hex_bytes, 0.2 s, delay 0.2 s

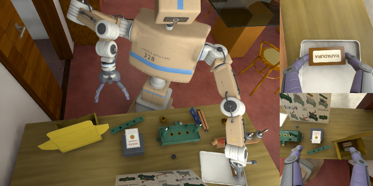R -98 686 433, 6 88 -47, -99 0 -14, 126, tips 0 -74 146, 0 74 147. L 604 1027 200, 41 91 -1, -4 0 -100, 95, tips 0 58 146, 0 -54 146. Base. Camera 1047, 4 82 56, 100 -5 0

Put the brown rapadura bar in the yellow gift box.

8047FE80380080080000080080080080080080082D7FC7B28008008006268007DB806800838802800800800
